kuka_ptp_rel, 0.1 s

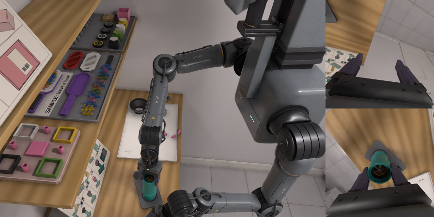R joints 85 -2 -117 77 -62 1 -71, 453 34 144, 0 1 -100, 87 -48 0, 59. L joints -5 0 5 120 8 -86 -12, 478 301 203, 47 6 -88, -2 100 6, 94. Torso joints 722. Base. Camera 515 698 1175, -11 -73 -67, -99 12 4

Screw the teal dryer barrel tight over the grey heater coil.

R: PTP_REL {A1 -1.32, A2 0.19, A3 2.02, A4 -1.29, A5 -1.82, A6 -0.83, A7 8.55}
R: GRIP(48.9)
